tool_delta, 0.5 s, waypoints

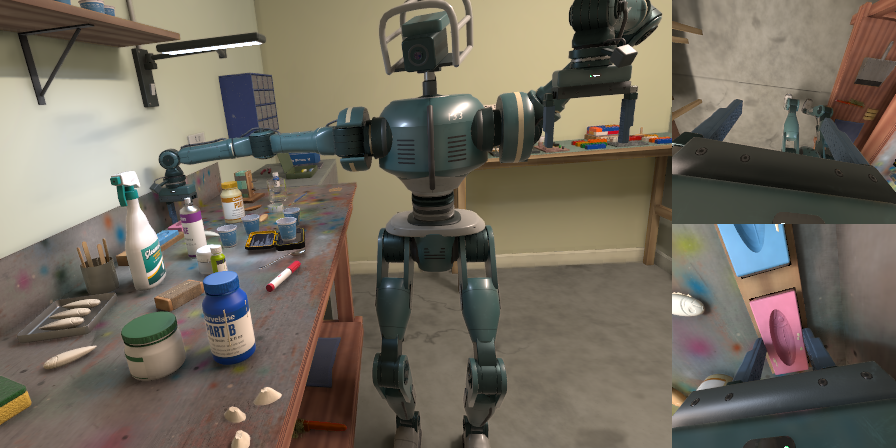R -546 359 1360, 0 100 -1, -98 0 18, 51. L 439 122 777, 0 100 0, -98 0 21, 110. Base. Camera 392, -3 29 96, 100 10 0

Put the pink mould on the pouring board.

R500500501500500500513 L500500500 B500500500
